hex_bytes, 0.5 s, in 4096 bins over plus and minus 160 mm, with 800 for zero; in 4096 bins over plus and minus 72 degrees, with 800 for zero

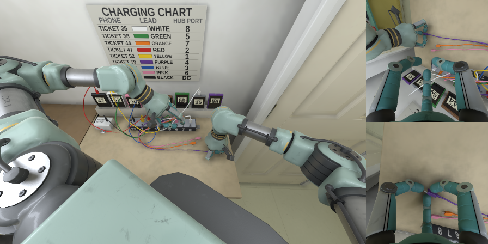R 137 599 313, 0 100 0, -100 0 9, 16, tips 0 -16 132, 14 8 132, -14 8 132. L -20 420 352, 62 78 -2, -69 54 -49, 25, tips 0 21 146, 18 -11 146, -17 -10 147. Base. Head 33 50. Camera 598, 0 77 64, 100 0 0

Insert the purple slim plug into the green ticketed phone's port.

7FD802806800800800FBE80084C7F87AA7CF7FE8437DB7FF800800800800800800D2C800800800800800800800800800800800800800800
